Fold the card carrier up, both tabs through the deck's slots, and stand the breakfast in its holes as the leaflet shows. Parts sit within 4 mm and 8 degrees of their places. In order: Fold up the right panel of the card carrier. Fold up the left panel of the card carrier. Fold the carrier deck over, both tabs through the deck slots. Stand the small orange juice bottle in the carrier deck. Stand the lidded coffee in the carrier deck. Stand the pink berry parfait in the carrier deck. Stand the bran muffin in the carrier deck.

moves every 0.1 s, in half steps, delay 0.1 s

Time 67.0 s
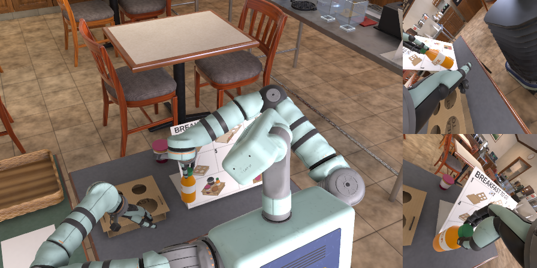C537 R484717492501600500517500599025t513517604i519554606m504555605e548650487 L449742450491599494419490442000t554419567i519444581m504442586e413694372

R414484527500450503500t503524493
R415488533500448503500
R418494536501446504500
R422498538501446504500
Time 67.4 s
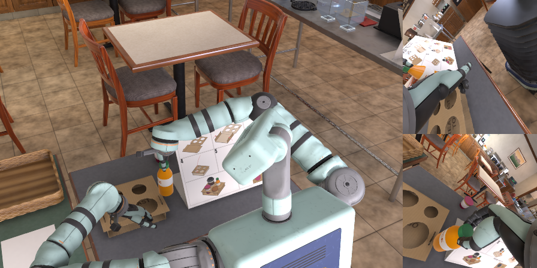C537 R464714498502600499479501598025t513517604i519554606m504555605e542657486 L449742450491599494419490442000t554419567i519444581m504442586e413694372

R426504540501446504500
R431512541501444504500
R440522540501448502500
R459530532502466503500t504524493
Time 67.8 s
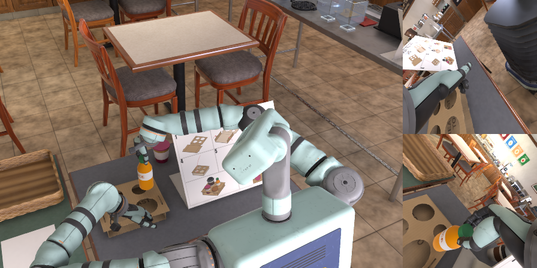C537 R448717507502600499442502581025t513517604i519554606m504555605e535669484 L449742450491599494419490442000t554419567i519444581m504442586e413694372

R478532518501484504500
R493520507
R501506502501498502500
hold
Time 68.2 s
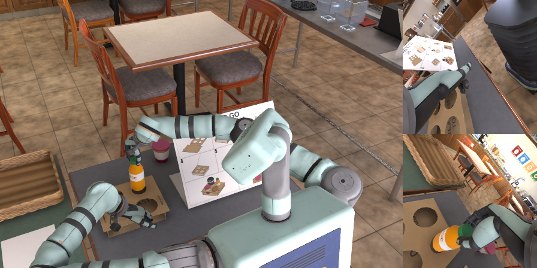C537 R442723510501600500433501574024t514517604i519554606m504554605e533674483 L449742450491599494419490442000t554419567i519444581m504442586e413694372

hold
hold
hold
R506494498
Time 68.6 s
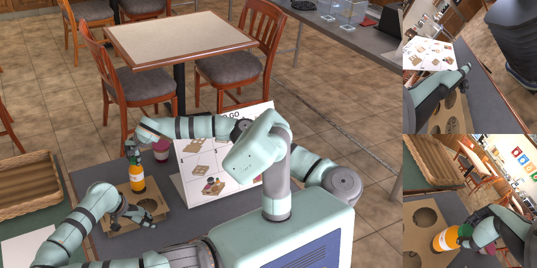C537 R442723511501600500432501574024t514517604i519554606m504554605e533675483 L449742450491599494419490442000t554419567i519444581m504442586e413694372

hold
hold
hold
R508500497500500503500
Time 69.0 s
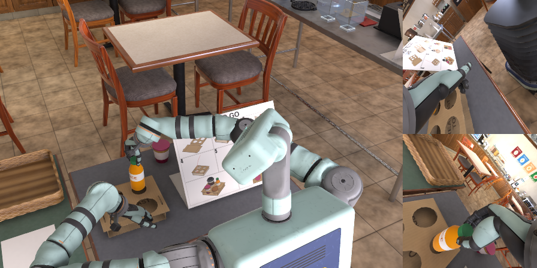C537 R443723511501600500433501574024t514517604i519554606m504554605e533674484 L449742450491599494419490442000t554419567i519444581m504442586e413694372

R511506495
R510508497
R507510500
R503510498
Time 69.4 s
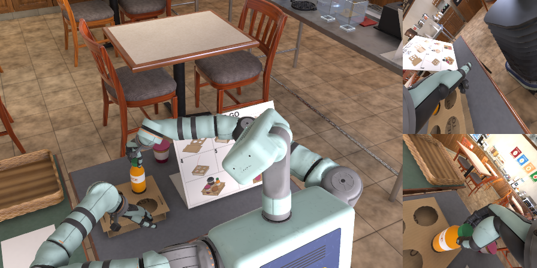C537 R444725510500600500432500574024t514517604i519554606m504554605e535675486 L449742450491599494419490442000t554419567i519444581m504442586e413694372

R503508498
R504504499i497483493
hold
hold
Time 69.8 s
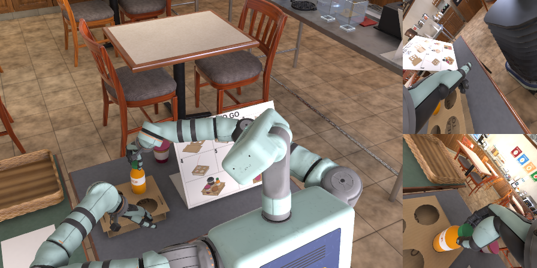C537 R443727510500600500433500574025t515517604i517554606m504554605e534676486 L449742450491599494419490442000t554419567i519444581m504442586e413694372

R505494497i500484494m500493497
hold
R504496499t500524493
R504510499
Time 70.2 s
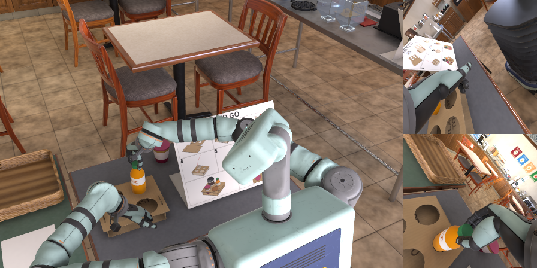C537 R443727510500600500433500574024t515517605i518554606m504554605e534676486 L449742450491599494419490442000t554419567i519444581m504442586e413694372

R503524498500498500500
R504528499
R504526499
R503520498
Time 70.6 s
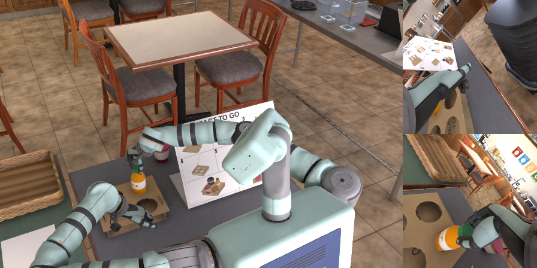C537 R443734511500600500432500573024t515517604i518554606m504554605e534680486 L449742450491599494419490442000t554419567i519444581m504442586e413694372

R503512498
R505504497
hold
hold
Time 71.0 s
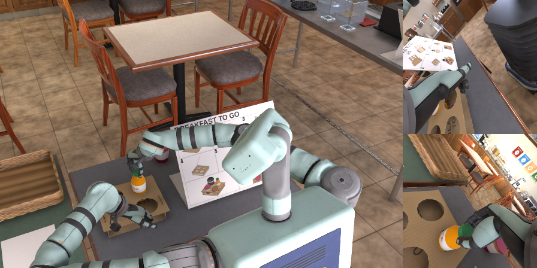C537 R443736510500600500432500573024t515517604i518554606m504554605e534681486 L449742450491599494419490442000t554419567i519444581m504442586e413694371

hold
R504498499t500512498i499492498m500496499
Rt500499500i500499500m500499500
R503496498i500501500m500501500
Rt500499500i500502500m500502500
Rt500499500i500502500m500503500
Rt500498500i500503500m500503500
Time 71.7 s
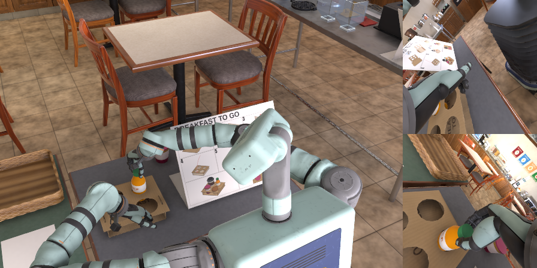C537 R443736510500600500432500573029t515515605i518557606m503556606e534681486 L449742450491599494419490442000t554419567i519444581m504442586e413694372

Rt499493499i500511499m500510499
Rt499494500i500511500m500511500
Rt499497500m500509500
Rt499500500i500503500
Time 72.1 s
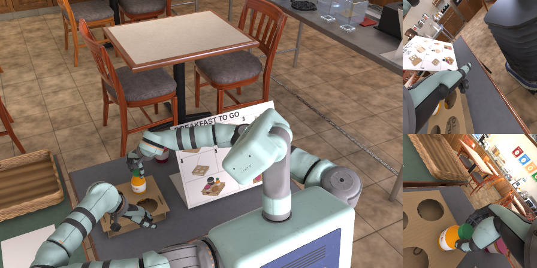C537 R443736510500600500432500573042t514510604i518565606m503564605e534681486 L449742450491599494419490442000t554419567i519444581m504442586e413694372

hold
Rt499501500
R504490499
R504478499
R505468497
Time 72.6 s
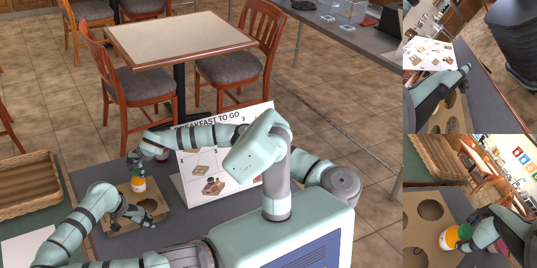C537 R443735511500600500432500573045t513510604i518568606m503568605e534680486 L449742450491599494419490442000t554419567i519444581m504442586e413694372

R505460497
R503464498
R504480499
R504492499
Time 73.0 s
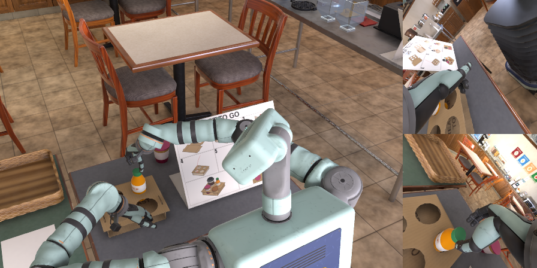C537 R443728510500600500432500573045t513510604i518568606m503568605e534677486 L449742450491599494419490442000t554419567i519444581m504442586e413694372

hold
hold
R516470498e511490509
R532442497e528468522
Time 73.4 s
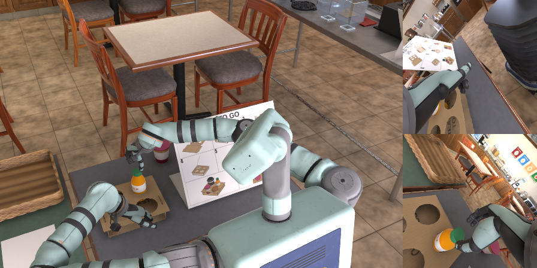C537 R444727510500600500432500573045t513510604i518568606m503568605e534676486 L449742450492599494419490442000t554419567i519444581m504442586e413694372

R558428496e553446536
R580424495502500499500e573440544
R589426498e579442539
R593428503
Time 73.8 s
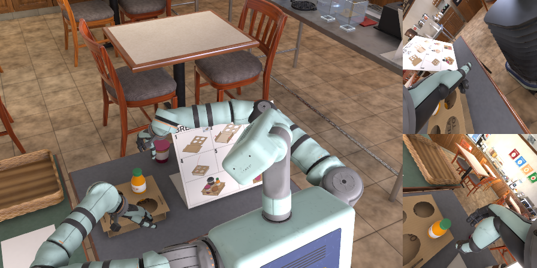C537 R459710510499600501432498573045t513510604i518568606m503568605e551662496 L450742450492599494419490442000t554419567i519444581m504442586e413694372

R593430510
R595432516
R595436526
R594444536
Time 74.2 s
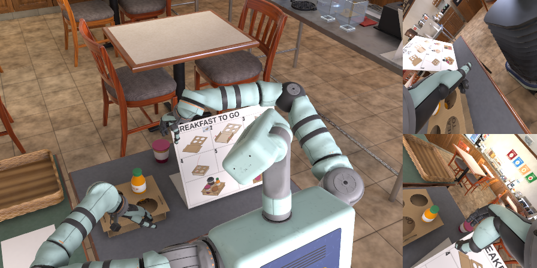C537 R479696514499600501432499573045t513510604i518568606m503568605e571652501 L449742450492599494419490442000t554419567i519444581m504442586e413694371

R596450545
R592456547
R577462539
R558468527
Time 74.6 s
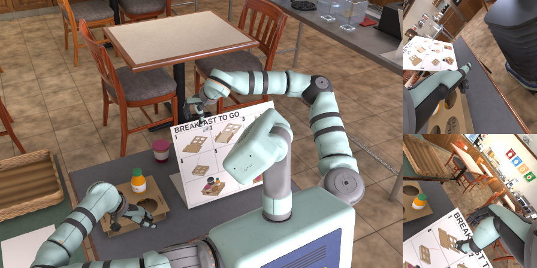C537 R496688523499600501432499573045t513510604i518568606m503568605e586649503 L450742450492599494419490442000t554419567i519444581m504442586e413694371

R532480514
hold
R502496499
hold
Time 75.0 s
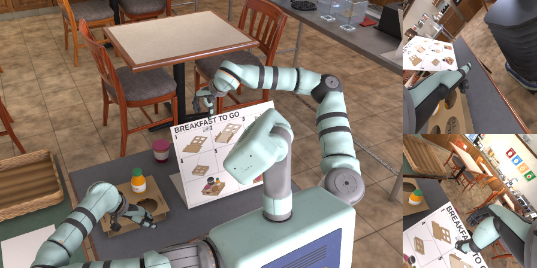C537 R501685526500600500432500573045t513510604i518568606m503568605e592649502 L449742450491599494419490442000t554419567i519444581m504442586e413694371

hold
B500498502
B499494504
B498490507
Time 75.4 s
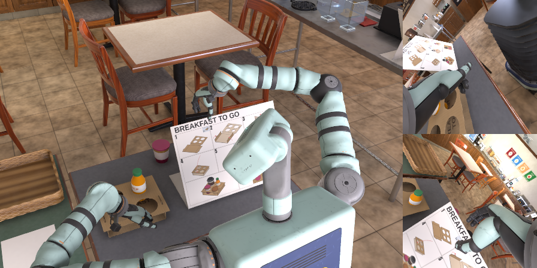C537 R501685526500600501432500573045t513510604i518568606m503568605e592648503 L450742450492599494420490441000t554419567i519444581m504442586e414694371

B498486510
B498482513
B497478516
B497475519
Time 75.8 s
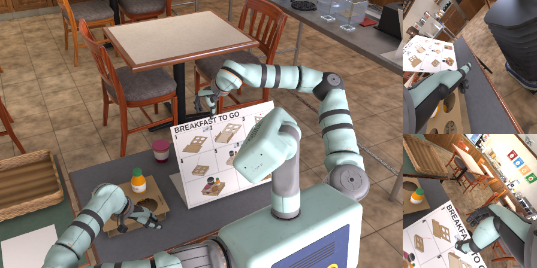C537 R504685527500600501429500570045t513510604i518568606m503568605e595648507 L455742449492599494422490438000t554419567i519444581m504442586e422694369

B497471522
B496467524
B495463527
B495459529
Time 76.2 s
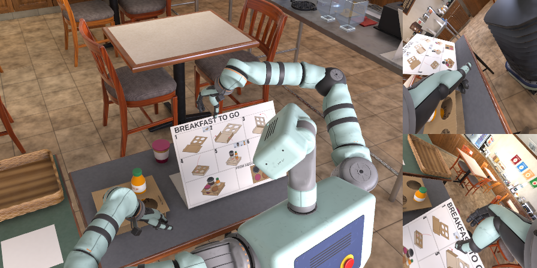C537 R507685528500600501424500565045t513510604i518568606m503568605e600648516 L464742447492599493427490432000t554419567i519444581m504442586e438694364

B495456532
B495453534
B495450536
B495447539
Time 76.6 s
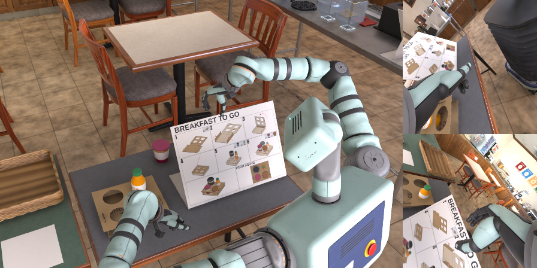C537 R511685530500600501418500558045t513510604i518568606m503568605e604649525 L476742446493599493433490426000t554419567i519444581m504442586e454694361

B494444541
B494442543
B494440544
R503498500 B494437546
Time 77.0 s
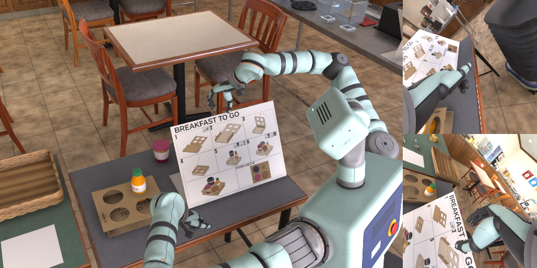C537 R517685534500600501411500545045t513510604i518568606m503568605e610648544 L495742445494599492445490417000t554419567i519444581m504442586e488694359

B494435548
B493432549
B493431550
B493430551
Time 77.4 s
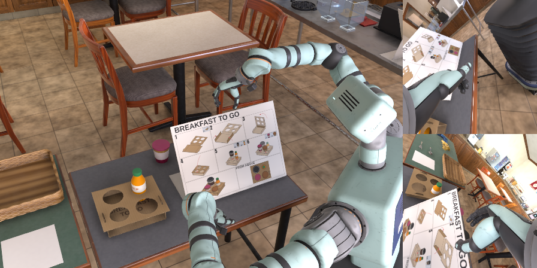C537 R523685540500600501405500531045t513510604i518568606m503568605e614649563 L514742449495599491458490410000t554419567i519444581m504442586e520694362

B493428552
B494427553
B494427554
B493427554
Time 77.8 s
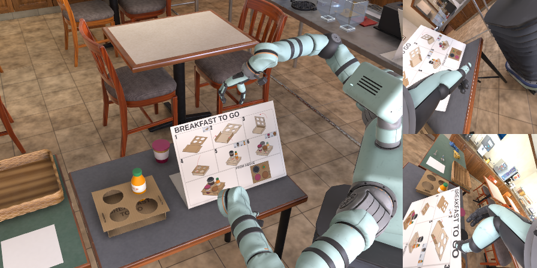C537 R528685547500600501401500515045t513510604i518568606m503568605e613649585 L534742455497599490473490404000t554419567i519444581m504442586e554694371

B493426554
B493426554
B493426554
B493426553
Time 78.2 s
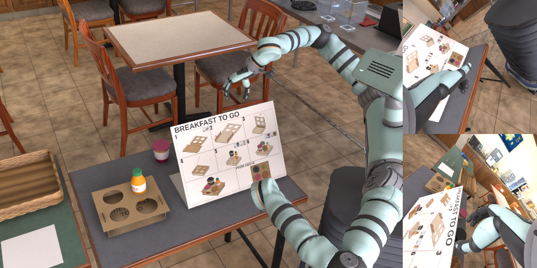C537 R532685553500600501400500500045t513510604i518568606m503568605e611649601 L551742463498599490488490401000t554419567i519444581m504442586e580694381

B494426553
B494428553
B493429552
B493430551
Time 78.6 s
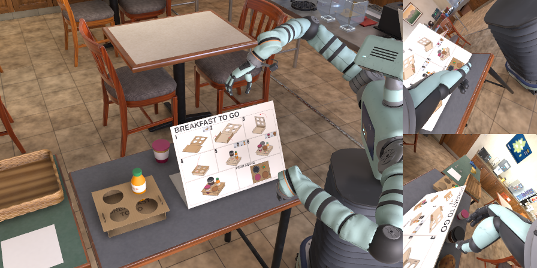C537 R535685563500600500402500482045t513510604i518568606m503568605e603649626 L570742478500599490506490401000t554419567i519444581m504442586e617694405

B494431550
B494433549
B494435548
B494437546
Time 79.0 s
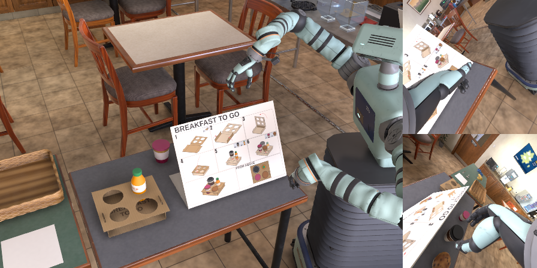C537 R536685570500600500405500467045t513510604i518568606m503568605e594649643 L584742492502599490521490403000t554419567i519444581m504442586e641694427

B494439544
B494441543
B494444541
B494447539
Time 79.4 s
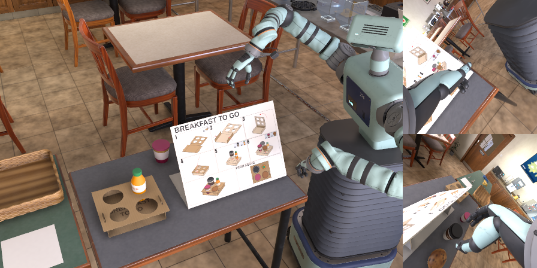C537 R536685577500600500411500455045t513510604i518568606m503568605e584649657 L594742506503599490534490406000t554419567i519444581m504442586e660694449

B495451536
B495453534
B495456532
B495460530
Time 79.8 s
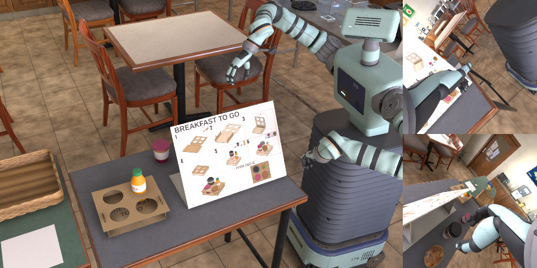C537 R535685583500600500416500446045t513510604i518568606m503568605e574649667 L601742518504599491543490411000t554419567i519444581m504442586e672694468

B496464527
B496467524
B496470521
B497474518
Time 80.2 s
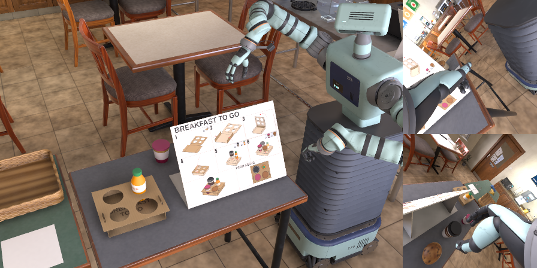C537 R535685587500600500420500439045t513510604i518568606m503568605e567649674 L605742527505599491550490414000t554419567i519444581m504442586e680694483

B498478516
B498483513
B498487510
B499490507
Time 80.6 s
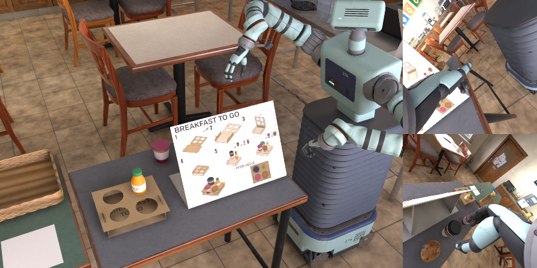C537 R534685589500600500423500436045t513510604i518568606m503568605e563649677 L606742532505599491554490416000t554419567i519444581m504442586e683694491

B499494504
B500498502
B500497503
B500494505
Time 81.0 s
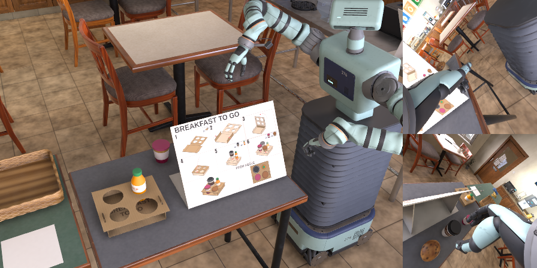C537 R534685589499600500424500435045t513510604i518568606m503568605e561648678 L607742533505599491555490417000t554419567i519444581m504442586e684694493

B500490509
B500486512
B500482515
B500478519
